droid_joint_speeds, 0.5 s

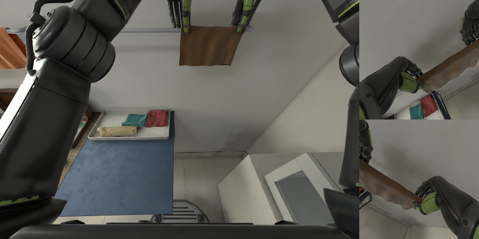R joints 117 26 -81 50 83 -83 22, 652 -214 1327, 5 7 -100, 100 6 6, 20, tips 15 30 124, 21 64 125, 4 65 125, -13 63 121, -27 66 110. L joints 114 -5 -66 32 67 -84 36, 648 -26 1327, 5 -14 -99, -100 6 -6, 12, tips 15 -33 125, 21 -61 127, 4 -59 127, -13 -57 123, -27 -51 109. Torso joints 471. Base. Head 0 49. Camera 105 -2 1437, 66 0 -75, 0 -100 0

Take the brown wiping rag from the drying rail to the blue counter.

[0.03, 0.03, -0.07, 0.04, 0.05, 0.02, 0.02, 1.00, 0.000, 0.010, 0.001, 0.000, -0.015, -0.001, 0.000, -0.014, 0.000, 0.000, -0.015, 0.000, 0.000, -0.020, 0.000, 0.02, 0.01, -0.10, -0.01, 0.10, 0.03, 0.01, 1.00, 0.000, 0.000, 0.000, 0.000, 0.000, 0.000, 0.000, 0.000, 0.000, 0.000, 0.000, 0.000, 0.000, 0.000, 0.000, 0.002, 0.000, 0.000, 0.000, 0.00, 0.00]
